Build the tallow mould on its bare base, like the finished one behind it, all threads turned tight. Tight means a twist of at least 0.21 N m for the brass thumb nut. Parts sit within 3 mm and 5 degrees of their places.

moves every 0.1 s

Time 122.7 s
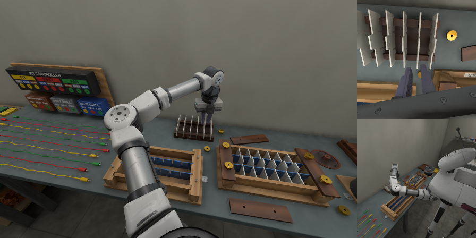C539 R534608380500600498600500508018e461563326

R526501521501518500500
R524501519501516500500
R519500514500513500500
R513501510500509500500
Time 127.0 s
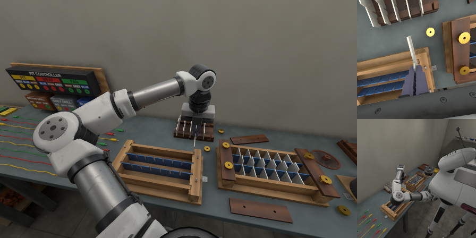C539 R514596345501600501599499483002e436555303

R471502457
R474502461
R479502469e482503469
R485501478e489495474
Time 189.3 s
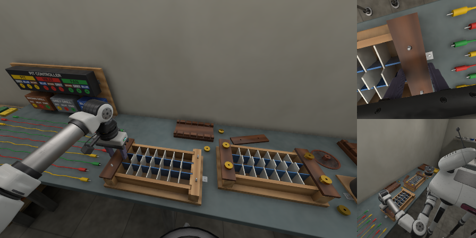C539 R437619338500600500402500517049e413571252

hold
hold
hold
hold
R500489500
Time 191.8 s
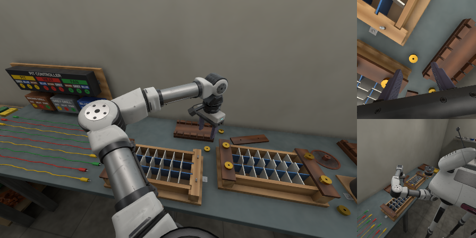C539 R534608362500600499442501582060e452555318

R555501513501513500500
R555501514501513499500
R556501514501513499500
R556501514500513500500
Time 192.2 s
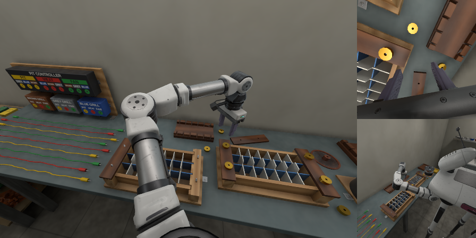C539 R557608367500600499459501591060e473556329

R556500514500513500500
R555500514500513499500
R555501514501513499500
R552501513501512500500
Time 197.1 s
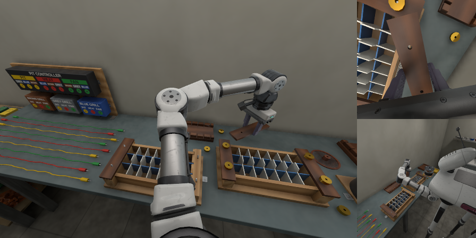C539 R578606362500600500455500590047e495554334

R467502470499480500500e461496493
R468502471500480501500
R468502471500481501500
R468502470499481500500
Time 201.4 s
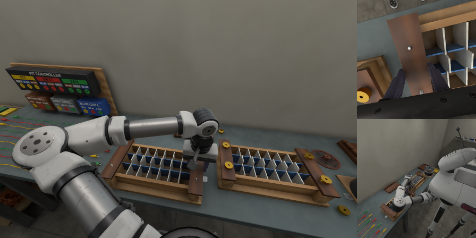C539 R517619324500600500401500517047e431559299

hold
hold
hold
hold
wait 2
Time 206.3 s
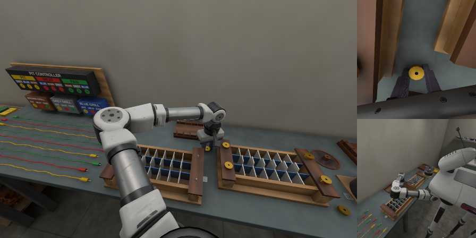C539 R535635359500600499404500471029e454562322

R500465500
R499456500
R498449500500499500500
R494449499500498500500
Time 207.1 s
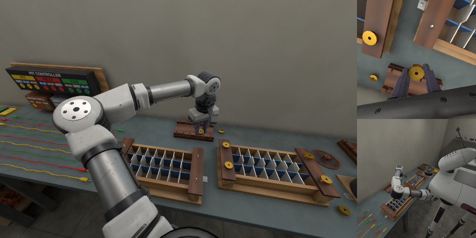C539 R521605358500600500410500455029e445548309

R445502495500482500500
R444502495500482500500
R444501494500482500500
R444501494500482500500
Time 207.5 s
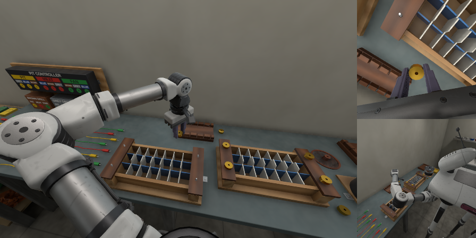C539 R500605356501600500423500436029e432548294

R444501495500482501500
R444502495499482501500
R444502495499482500500
R444501494500482500500e486504468
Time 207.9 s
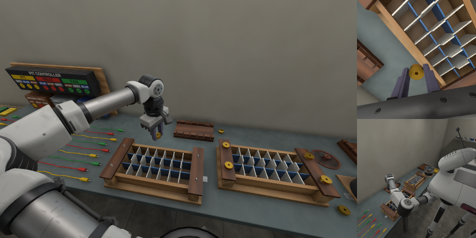C539 R477606354500600499442500418029e424548279

R444501494500481501500e488504470
R445501495500482501500
R447501495500483500500
R452501495500484500500
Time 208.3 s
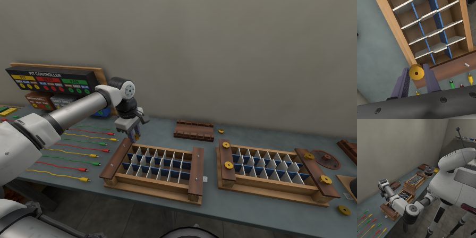C539 R454607352501600500466500406029e420550267

R462501496500488501500
R474501498500492501500
R487500499
R496500500500498500500
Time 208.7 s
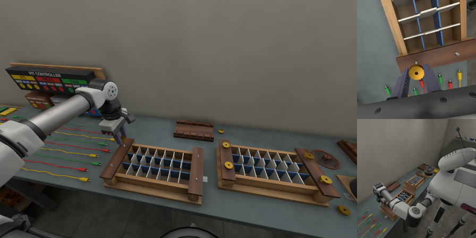C539 R440607350500600500481500402029e419550263

hold
hold
R500507500
R500514500
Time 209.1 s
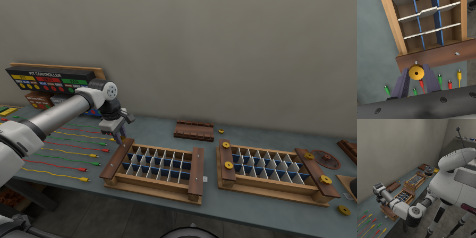C539 R439608350500600500482500402029e419551263

R500516500
R500513500
R500508500
R501505500
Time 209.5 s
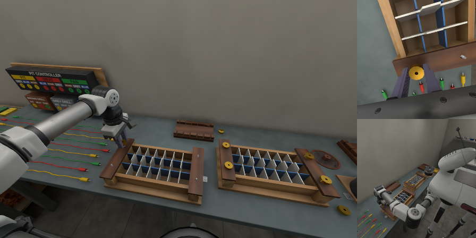C539 R439614350500600500482500402029e418553263

R501505500
R500505500
hold
hold
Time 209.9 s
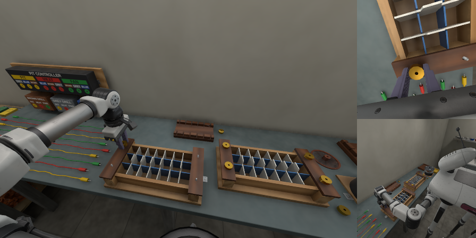C539 R440615350500600500482500402029e418554263

R500501500500522500500
R500501500500544500500
R500501500500554500500
R500501500500554500500
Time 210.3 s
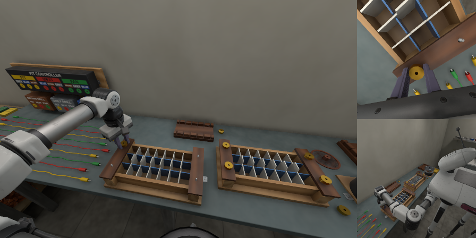C539 R439615350500600500438500422029e417557263

R500501500500555500500
R500501500500555500500
R500501500500555500500
R500501500500555500500
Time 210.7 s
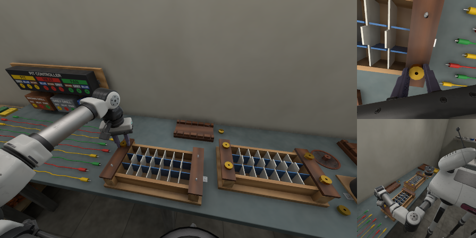C539 R439615350500600500401500488029e416561263

R500501500499555500500e498513503
R500501500499555500500
R500501500500555500500
R500501500500555500500
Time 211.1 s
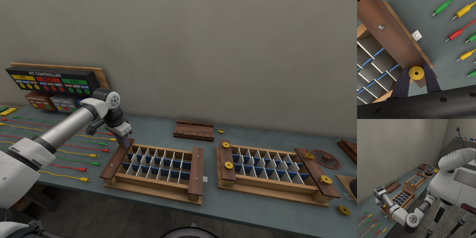C539 R439615350500600500422500562029e415566264

R500501500499555500500
R500501500499555500500
R500501500500555500500
R500501500499555499500
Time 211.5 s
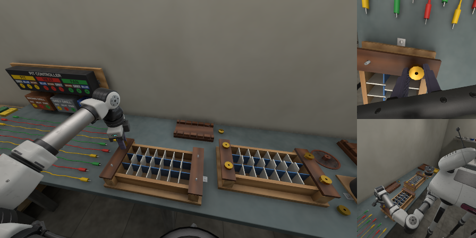C539 R439615350500600500489500599029e415569264

R500501500499555500500
R500501500500554500500
R500501500500554500500
R500501500499555500500e501494501
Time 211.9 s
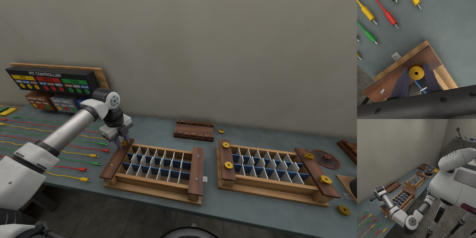C539 R439615350500600500562500579029e414571265

R500501500499555500500
R500500500500555500500
R500500500500555500500
R500500500499551500500
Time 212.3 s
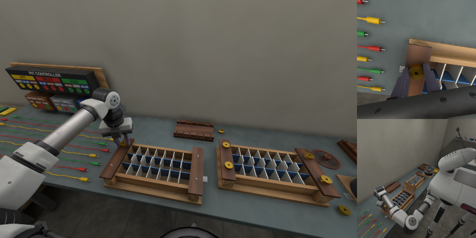C539 R439615350500600500598500521029e415571265

R500500500499533500500
R500500501500513500500
hold
hold
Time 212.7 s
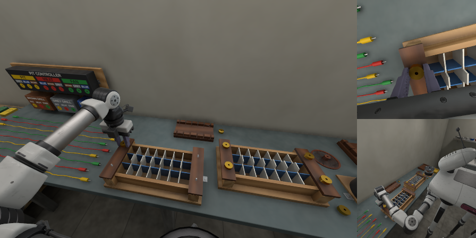C539 R439615350500600499598500482029e415572265

R500501500500500500510
R500501500500500500508
hold
hold
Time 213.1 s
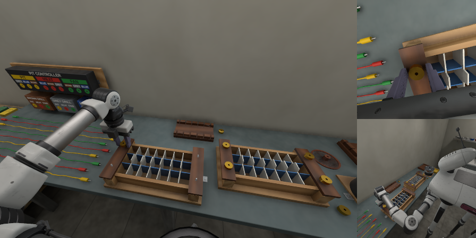C539 R439616350500600499598500482037e415572265

R500500500500496500500
R500499500500477500500
R500499500500456500500
R500500500500445500500
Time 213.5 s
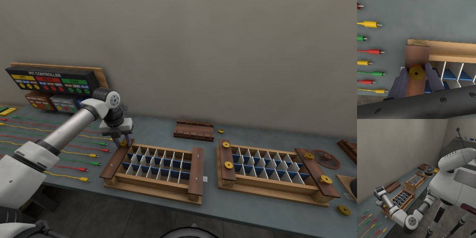C539 R439615350500600499599500513037e415570265

R500500500500443501500
R500500500501443501500
R500500500501443500500
R500500500500442500500
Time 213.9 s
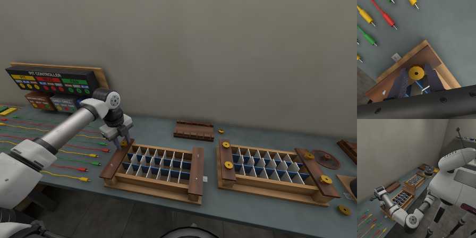C539 R439615350500600500550500587037e415567264

R500500500500442500500
R500500500500443500500
R500500500501443500500
R500500500501443500500
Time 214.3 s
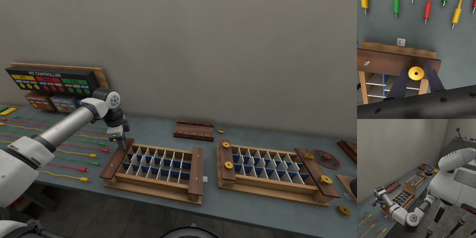C539 R439615350500600500470500595037e415563264

R500500500500443500500
R500500500500442500500
R500500500500442500500
R500499500501443500500
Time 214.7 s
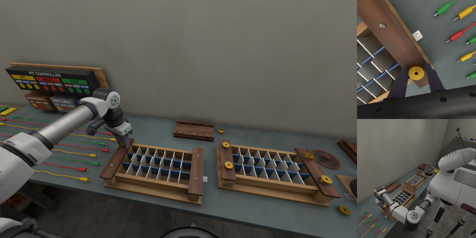C539 R439615350500600500409501542037e416559264

R500499500501443500500
R499500500500443500500
R499500500500443500500
R500500500500443500500
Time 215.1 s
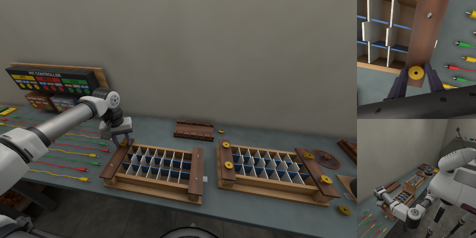C539 R439615350500600500407500463037e418553263

R500500499500442500500
R500500500500442500500e500499500
R500500500500443501500
R500500500500443500500e499503500
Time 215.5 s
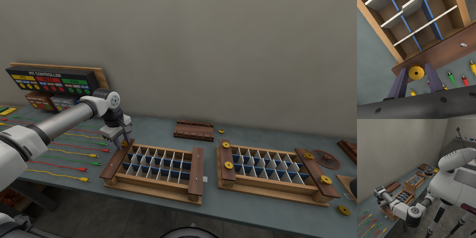C539 R439616350500600500464500407037e419551263

R500499500500443500500e499504500
R500500500500443500500
R500500500500443501500e502494500
R500500500500442501500e499502500
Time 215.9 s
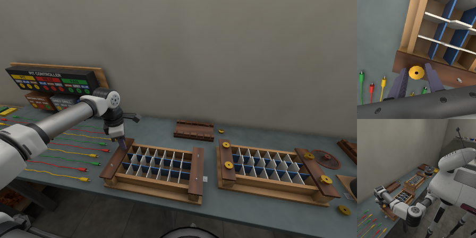C539 R439615350500600499544500410037e419550263

R500500500500446500500
R500500500500466500500
R500500500500487500500
hold
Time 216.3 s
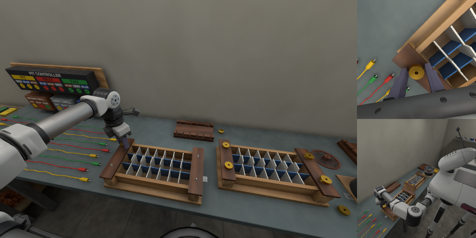C539 R439615350500600499576499435037e419549263

hold
R500500500500500500463
hold
hold
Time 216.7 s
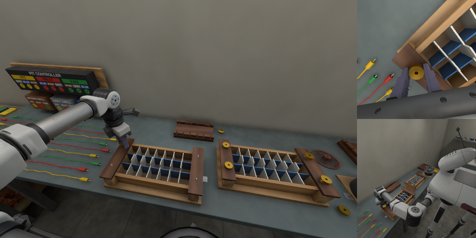C539 R439615350500600499576499435029e419550263

hold
R500500500500504500500
R500500500500523500500
R500500500500544500500
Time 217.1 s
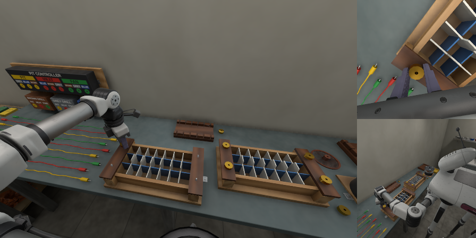C539 R439615350500600499567499426029e419550263

R500500500500555500500e495516501
R500500500500556500500
R500500500500557500500
R500500500500557499500
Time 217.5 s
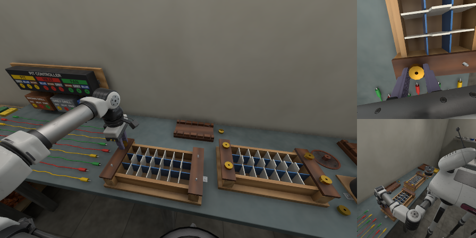C539 R439616350500600500494500400029e417556263

R500500500500557500500
R500500500500557500500
R500500500499558500500
R500500500499558500500
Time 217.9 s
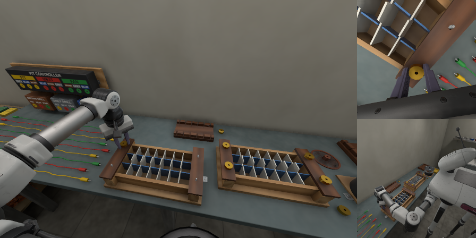C539 R439616350500600500423500436029e416561263

R500500500500557500500
R500500500500557500500
R500500500499557500500e498513502
R500500500499557500500
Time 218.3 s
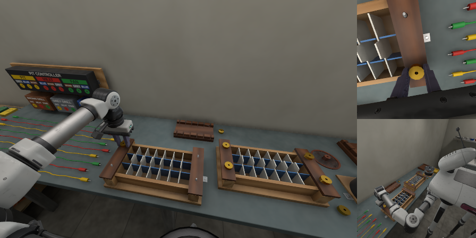C539 R439616350500600500403500523029e415565264

R500500500500557500500
R500500500500557500500
R500500500499557500500
R500500500499558500500
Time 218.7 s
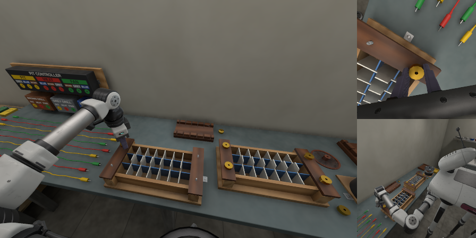C539 R439616350500600500450500587029e415569265

R500500500500558500500
R500500500499557499500
R499500500499557500500
R499500500500557500500e501493500
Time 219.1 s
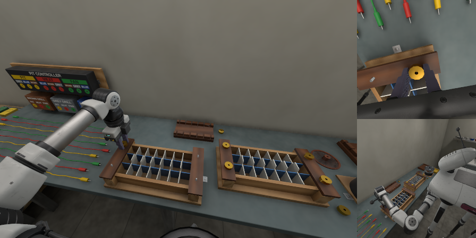C539 R439616350500600500530500596029e414572265

R499500500500557500500
R499500500500557500500
R499500500499557500500
R500500500500557500500
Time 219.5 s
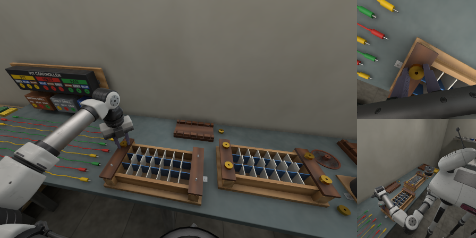C539 R439615350500600499590500544029e415571265

R500500500500557500500
R499500500500554500500
R499500500500535500500
hold
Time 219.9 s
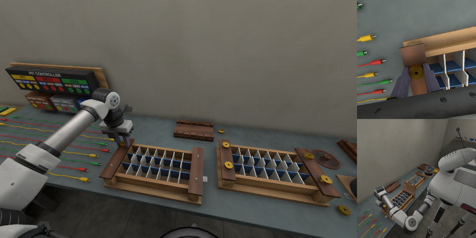C539 R439616350500600500599500484029e414573265

R500500500500502500500
hold
R500500500500500500510
R500500500500500500508
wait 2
